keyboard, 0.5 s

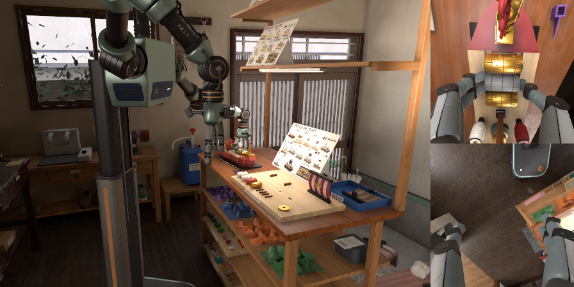R -7 230 832, 0 100 0, 20 0 98, 126, tips 0 -75 146, 12 74 147, -12 74 147. L 168 497 1849, 0 100 0, -90 0 -43, 51, tips 0 35 145, 12 -34 146, -12 -34 147. Base. Camera 593, 0 24 97, 100 1 0

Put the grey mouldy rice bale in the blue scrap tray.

L> d2 r33 w1 e5 x15
